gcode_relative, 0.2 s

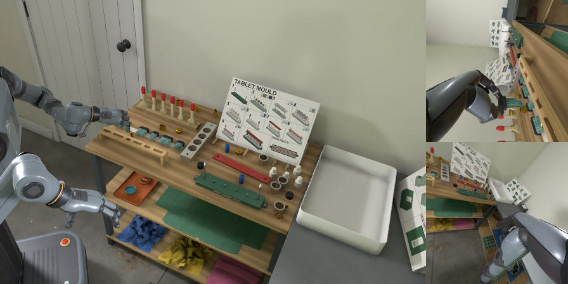R 355 -492 336, 0 0 -100, 100 0 0, 96, tips 17 -13 122, 29 106 123, 6 107 125, -18 107 121. L 525 141 161, 59 51 -62, -78 56 -27, 5, tips 15 -32 123, 25 -61 124, 6 -45 64, -14 -43 57. Base. Camera 414 -1166 1161, 28 71 -65, 95 -32 7

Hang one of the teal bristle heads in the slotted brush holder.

T2 G91 G1 X-1.9 Y-3.3 Z-17.3 A0.6 B-1.4 C0.1 S0.0
